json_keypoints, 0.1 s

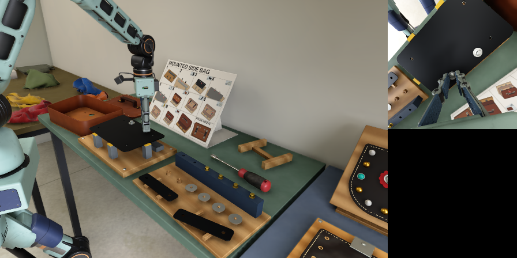R 458 139 96, -1 1 -100, 10 99 1, 20. Base. Camera 276 -727 477, 36 84 -41, 92 -39 2
{"arm": {"points": [458.5, 138.2, 215.8, 455.5, 119.4, 95.7, 459.7, 158.8, 96.0]}, "base": [0.0, 0.0, 0.000]}

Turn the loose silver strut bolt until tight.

{"arm": {"points": [458.4, 138.3, 215.8, 456.4, 129.2, 95.7, 458.6, 149.1, 95.8]}, "base": [0.0, -0.2, 0.000]}
